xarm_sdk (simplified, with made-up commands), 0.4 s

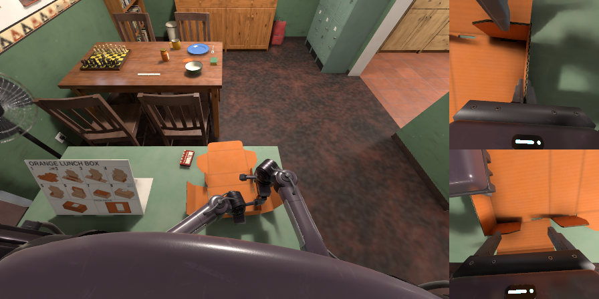R 430 -112 81, -2 0 -100, 98 20 -2, 100. L 325 -39 22, 4 -17 -98, -98 -22 0, 3. Base. Camera 124 10 851, 56 7 -83, 13 -99 0
right.set_servo_cartesian([429.6, -111.6, 81.0, -178.9, 0.0, 101.6])
right.set_gripper_position(772)
left.set_servo_cartesian([325.4, -39.1, 22.0, -180.0, -10.1, -77.4])
left.set_gripper_position(21)
base.move(0.0, 0.0, 0.0)

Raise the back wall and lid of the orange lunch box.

right.set_servo_cartesian([427.9, -111.8, 76.2, -179.7, 0.1, 101.4])
right.set_gripper_position(774)
left.set_servo_cartesian([324.1, -39.4, 5.1, -180.0, -10.0, -78.0])
left.set_gripper_position(2)
base.move(0.0, -0.1, 0.0)
